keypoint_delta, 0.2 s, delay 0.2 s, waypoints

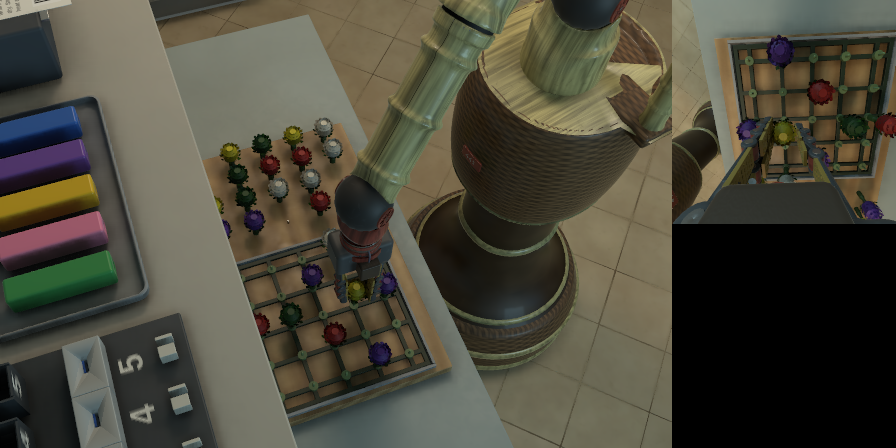R 63 1170 567, 1 100 0, -94 0 -34, 33. Camera 1272, 2 86 51, 100 -2 0

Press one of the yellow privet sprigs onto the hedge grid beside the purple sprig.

R501503500491500499506499504
